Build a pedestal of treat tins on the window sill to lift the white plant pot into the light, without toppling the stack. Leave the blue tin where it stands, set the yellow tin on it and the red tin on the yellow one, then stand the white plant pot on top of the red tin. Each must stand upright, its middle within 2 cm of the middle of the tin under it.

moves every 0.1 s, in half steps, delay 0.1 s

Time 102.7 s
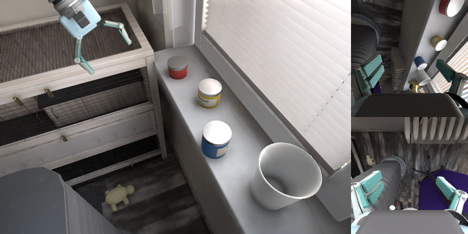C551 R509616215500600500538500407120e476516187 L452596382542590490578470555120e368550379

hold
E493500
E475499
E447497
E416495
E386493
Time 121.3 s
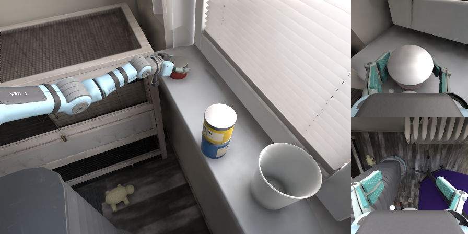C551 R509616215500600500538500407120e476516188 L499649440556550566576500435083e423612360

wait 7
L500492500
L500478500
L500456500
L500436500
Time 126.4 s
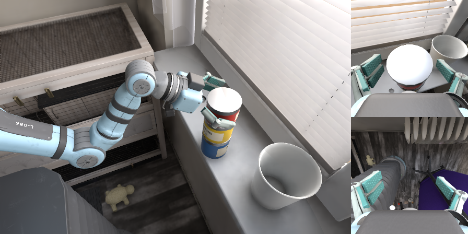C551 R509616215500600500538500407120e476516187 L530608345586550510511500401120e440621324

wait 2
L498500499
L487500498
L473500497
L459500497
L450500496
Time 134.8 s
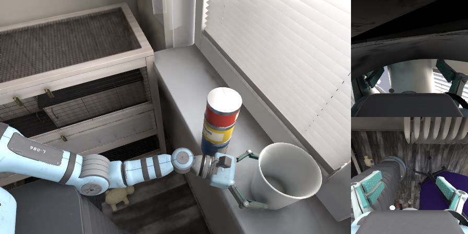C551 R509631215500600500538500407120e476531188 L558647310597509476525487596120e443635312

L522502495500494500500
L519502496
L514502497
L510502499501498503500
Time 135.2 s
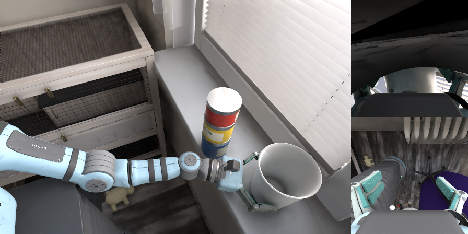C551 R509631215500600500538500407120e476531188 L563647309598508480521487597120e449629312

L506502499
L506500499500498500500
hold
hold
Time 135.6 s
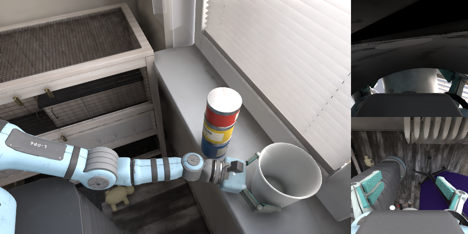C551 R509631215500600500538500407120e476531188 L564647309598508481520487597120e450627312

L500500500
hold
hold
L500500500500500500482
hold
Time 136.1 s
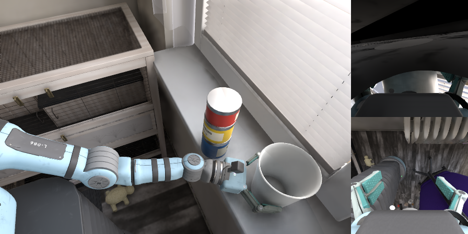C551 R509631215500600500538500407120e476531188 L564647309598508481520487597117e450627313

hold
hold
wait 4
L500498500
L500490500500502500500
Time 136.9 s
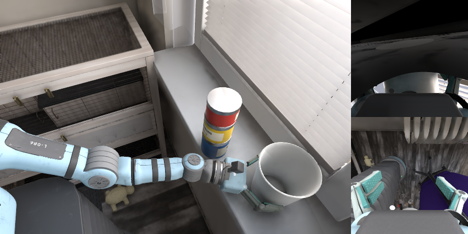C551 R509631215500600500538500407120e476531188 L564647309598508481520487597112e450627313

L500480500501506498500
R498500499 L499460497499508497500
L499444494499510497500
L497428491498512496500
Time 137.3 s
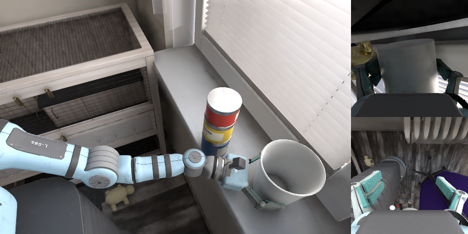C551 R510631215500600500538500407120e476531187 L565642308597508477524487596112e450627313

L493424488499512494500
L493420486499510494500
L494420484499510494500
L495418482498510496500
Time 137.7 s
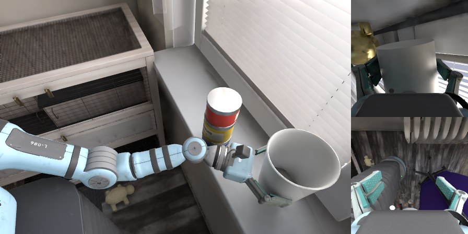C551 R509631215500600500538500407120e476531187 L564625305595506469532487594112e450627312

L495420485498510496500
L497420491
L499422497499502494500
L501422506499496494500
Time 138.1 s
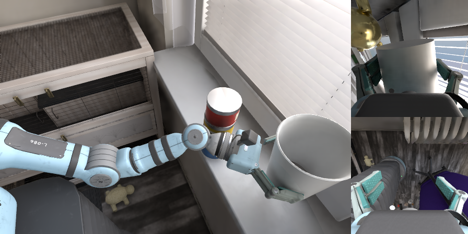C551 R509631215500600500538500407120e476531187 L564610303593504465536487593112e453623312

L501422513499492497500
L496426524499490497500
L493430533499492497500
L486440543499494497500
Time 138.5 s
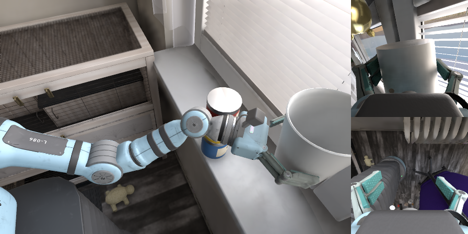C551 R509631215500600500538500407120e476531187 L564595308595502470530487594112e455619314

L478448552499496497500
L471460560
L466470564501502498500
L466480564500506500500
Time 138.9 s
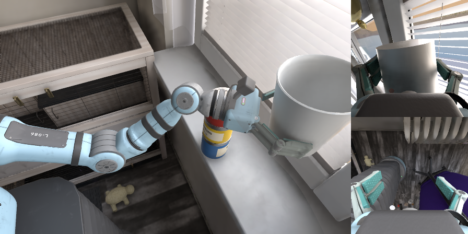C551 R509631215500600500538500407120e476531187 L559587318596502471529487595112e455618319

L464488567500508500500
L464494567500510500500
L464498567501512498500
L462498566500512500500
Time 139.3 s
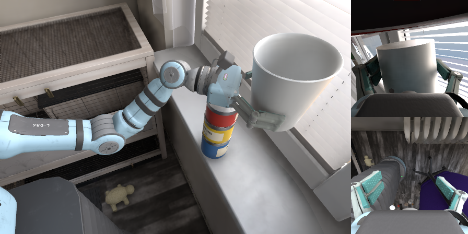C551 R509631215500600500538500407120e476531187 L552585331594502465535487593112e452619332

L460498565500510500500
L460498558500508500500
L463500550
L468502539500504500500
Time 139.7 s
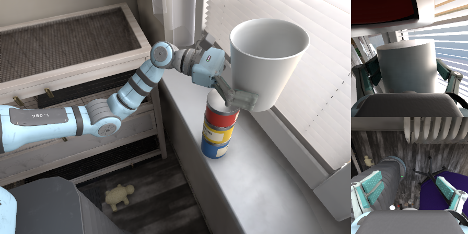C551 R509631215500600500538500407120e476531187 L544585344591502459541487590112e447618345

L476502525
L487500513
hold
hold
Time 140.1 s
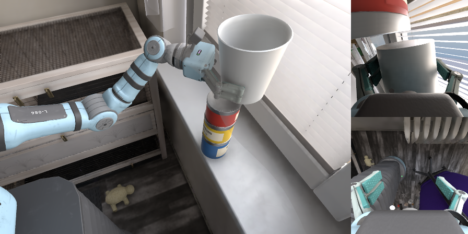C551 R509631215500600500538500407120e476531187 L539585349591502458542487590112e443618350

hold
L487500494
L476504489501500503500
L468504486504500505500
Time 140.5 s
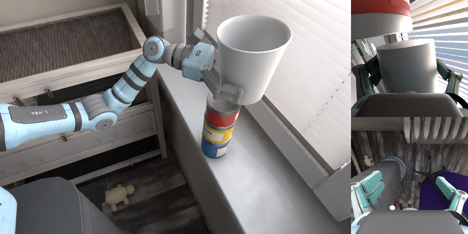C551 R510631215500600500538500407120e476531187 L537586348591503458542487590112e442620350

L467504485505502508500
L473510487
L479514489502502504500
L490518493
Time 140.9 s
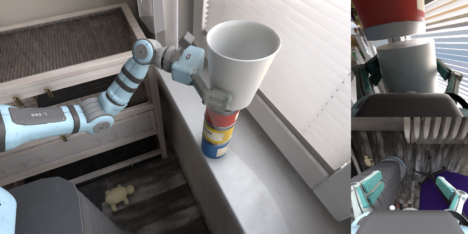C551 R509631215500600500538500407120e476531187 L532588345590507458543487589112e439623350

L495516497
hold
hold
hold
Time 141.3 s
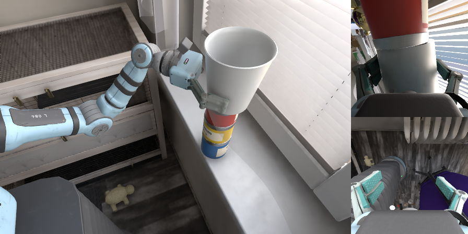C551 R509631215500600500538500407120e476531187 L531590345590508458543487589112e438625350

L500502500502500501510
hold
L498500499500500500500
hold
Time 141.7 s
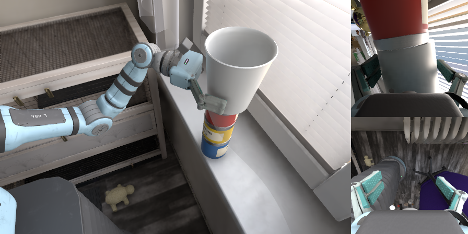C551 R509631215500600500538500407120e476531187 L532590345590508458543487589120e438624350

hold
hold
L499508502
L498520503
L492528505
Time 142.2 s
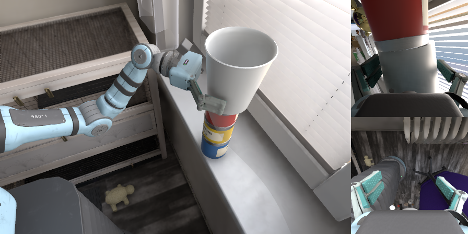C551 R509631215500600500538500407120e476531187 L531592345590508458543487589120e438625350

L484528506
L470520514
L455508521
L436502532
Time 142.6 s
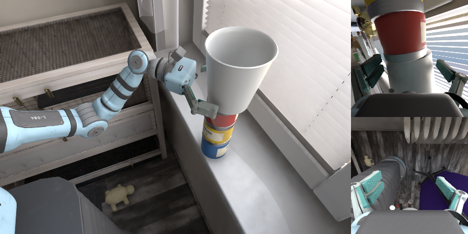C551 R509631215500600500538500407120e476531187 L527596347590508458543487589120e433629351

L418500542
L403500539
L394500524
L396500499
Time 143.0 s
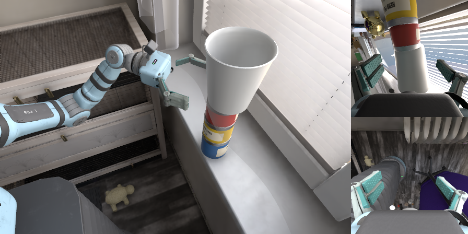C551 R509631215500600500538500407120e476531187 L507597355591508459542487590120e409629366

L400498478
L418498468
L437500468
L459500478
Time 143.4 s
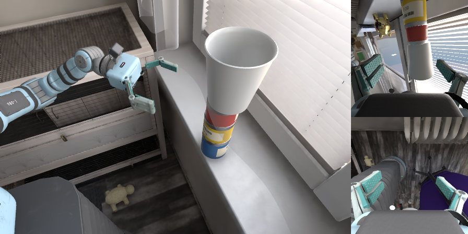C551 R509631215500600500538500407120e476531187 L491596350591508459542487590120e388622374

L475500486
L487500494
L495500497
hold
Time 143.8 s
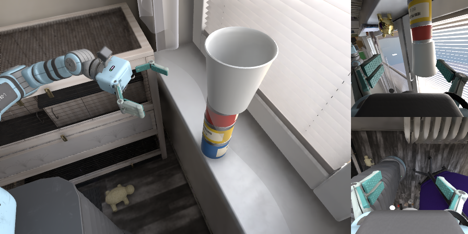C551 R509631215500600500538500407120e476531187 L486597348590508458543487589120e377612377

hold
hold
hold
hold
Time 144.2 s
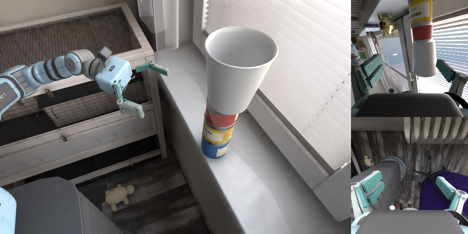C551 R509631215500600500538500407120e476531187 L486596348590508458543487589120e378612377

hold
hold
hold
hold
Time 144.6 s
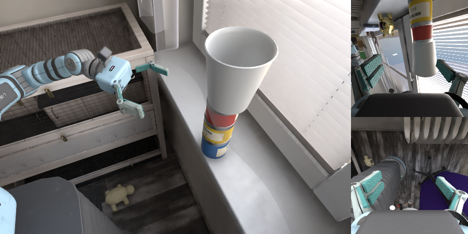C551 R509631215500600500538500407120e476531187 L486596348590508458543487589120e378612377

done
